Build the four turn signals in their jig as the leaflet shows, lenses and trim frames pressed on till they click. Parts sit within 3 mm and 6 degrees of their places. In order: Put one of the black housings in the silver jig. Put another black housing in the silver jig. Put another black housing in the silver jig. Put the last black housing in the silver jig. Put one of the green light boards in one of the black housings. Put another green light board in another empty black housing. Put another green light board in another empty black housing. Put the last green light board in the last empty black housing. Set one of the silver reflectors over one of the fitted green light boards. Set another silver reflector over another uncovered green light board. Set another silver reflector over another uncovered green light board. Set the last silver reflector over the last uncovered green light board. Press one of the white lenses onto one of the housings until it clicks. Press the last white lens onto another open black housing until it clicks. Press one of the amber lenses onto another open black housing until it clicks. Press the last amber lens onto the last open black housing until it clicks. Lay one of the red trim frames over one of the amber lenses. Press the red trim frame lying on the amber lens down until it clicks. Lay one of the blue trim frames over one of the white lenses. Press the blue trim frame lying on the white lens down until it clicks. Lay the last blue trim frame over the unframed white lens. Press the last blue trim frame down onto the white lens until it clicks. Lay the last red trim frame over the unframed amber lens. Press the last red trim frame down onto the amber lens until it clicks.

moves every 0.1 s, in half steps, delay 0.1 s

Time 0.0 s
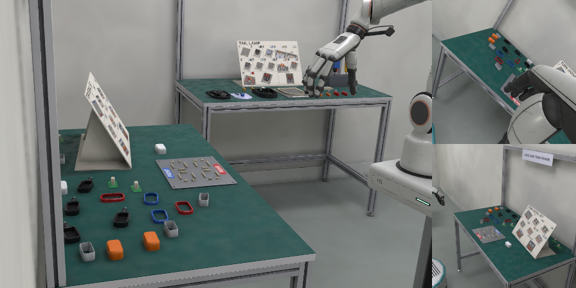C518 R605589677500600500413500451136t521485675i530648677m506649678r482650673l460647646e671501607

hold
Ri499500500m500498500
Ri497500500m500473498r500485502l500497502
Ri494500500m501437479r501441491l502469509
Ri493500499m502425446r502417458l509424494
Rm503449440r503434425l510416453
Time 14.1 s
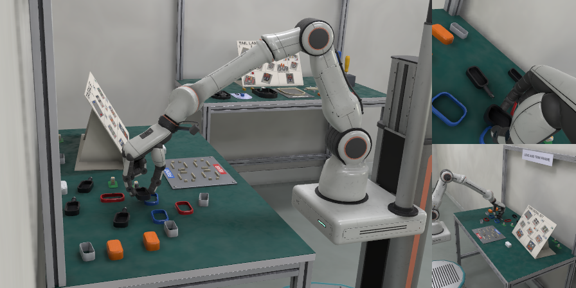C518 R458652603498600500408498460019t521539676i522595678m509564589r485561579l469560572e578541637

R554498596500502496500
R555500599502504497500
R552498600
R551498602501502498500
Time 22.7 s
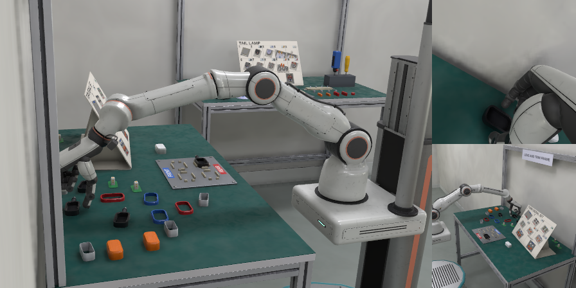C518 R409659585500600500402500481034t521528676i521605678m509562605r486557594l469555584e539576624

R502496501
hold
Rt500502500i500497500
Rt500505500i500495500
Ri500495500
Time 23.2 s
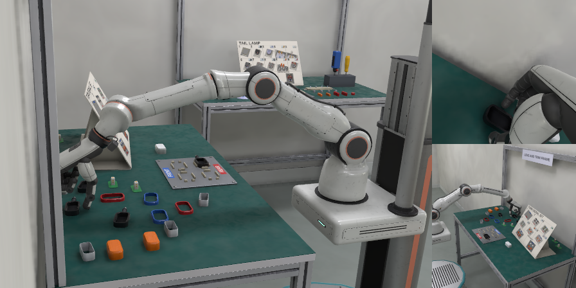C518 R409659585500600500402500481033t521528676i521604678m509562605r486557594l469555584e539576624

Rt500504500i500495500
Rt500503500i500495500
Rt500503500i499495500
Rt500503500i499495500
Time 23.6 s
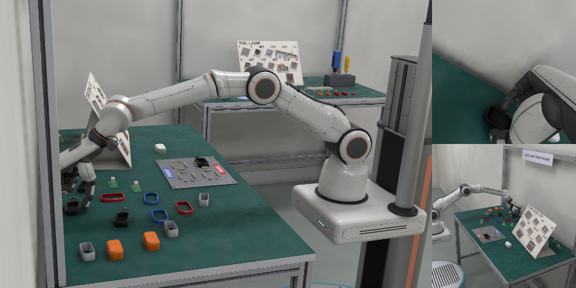C518 R409659585500600500402500481025t521534676i522598678m509562605r486557594l469555584e539576624

Rt500504500i500495500
Rt500499500i500499500
Rt500504499i501494498m499500499r500500499l501500499
Rt501510498i502488497m500500495r500500496l501501496
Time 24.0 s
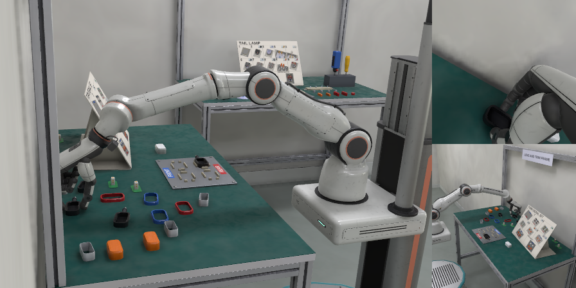C518 R409659585500600500402500481022t521536677i521595679m509562605r486557594l469555584e539576624

Rt501515497i502485496r500500496
Ri502487497m500500495r500500496l501501496
Rt501516497i501487497m500500496r500500496l501501497
R502494501m500500496r500500496l501501497
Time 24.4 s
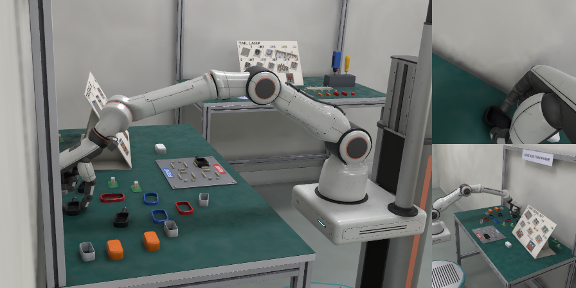C518 R409659585500600500402500481020t521536676i522592678m509562600r486557589l470557580e539576624

R503478504i502486496m500500496r500501496l500501497
R508460511m500500496r500501496l500500497
R523452533m500500496r500501496l500501497
R541458557500498500500m500500496r499501496l500501497
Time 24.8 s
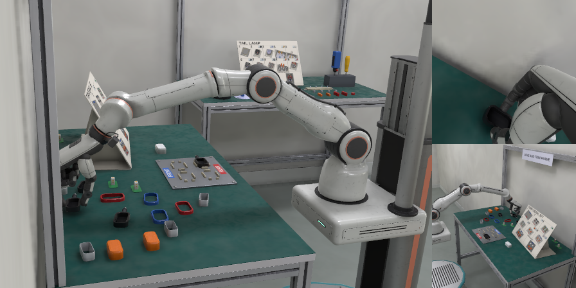C518 R410655586500600500402500481019t521537677i522593678m509563594r486557584l470558576e540574624

R554472576500496500500
R562486585501496498500t502514496m500501497r499502498l500501498
R563496588501496498500
R563498588499496497500
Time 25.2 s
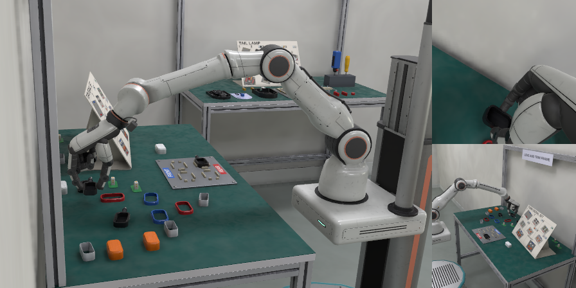C518 R420649601499600500402499479020t521537676i522593678m509563590r486558580l469559573e551560632

R563500588499496497500r500502499
R562500590501496498500
R564500591501496498500
R563498588499496497500
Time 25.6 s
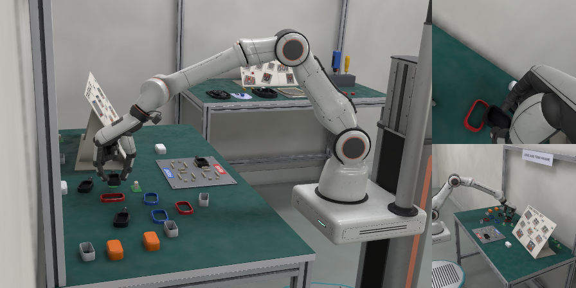C518 R433649620498600500403498476020t522537676i522592678m509564589r486561579l469560572e562550640

R563498588499496497500
R563498588
R563498588501496498500
R561500587
